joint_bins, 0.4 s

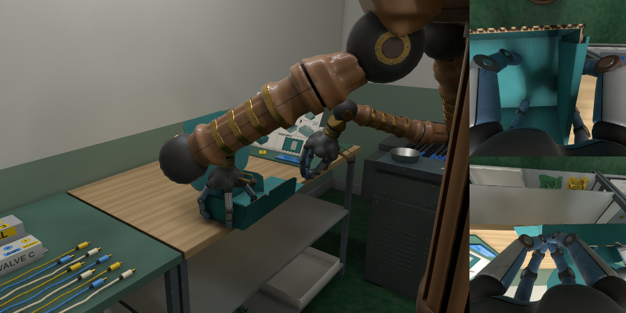R joints 102 44 -124 141 22 -88 -5, 480 -267 106, 43 4 -90, 61 73 32, 0, tips 0 -8 180, 10 0 179, 1 9 180, -9 1 180. L joints 30 59 -99 94 58 -85 22, 620 37 22, 0 1 -100, -71 71 1, 126, tips 0 69 179, 79 -1 179, 0 -77 179, -68 0 179. Torso joints 464. Base. Camera -147 939 642, 59 -73 -33, -78 -62 -1

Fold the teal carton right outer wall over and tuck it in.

89 151 140 92 153 165 149 0 128 128 128 128 128 128 128 128 128 128 128 128 128 128 128 128 128 128 128 174 128 128 128 128 128 128 128 128 128 128 128 128 128 128 128 128
